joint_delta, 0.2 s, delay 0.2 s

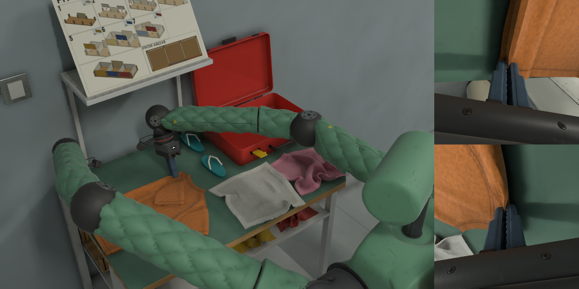R joints 92 0 -93 49 -70 103 -40, 903 145 822, -37 0 -93, 93 0 -37, 3. L joints -65 144 39 64 131 -91 -78, 898 468 823, -37 -1 -93, -93 -1 37, 3. Torso joints 462. Camera -408 791 1978, 69 -43 -58, -55 -83 -3

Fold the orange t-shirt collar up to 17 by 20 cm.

R502489499475499507486533 L500513488483512499490533
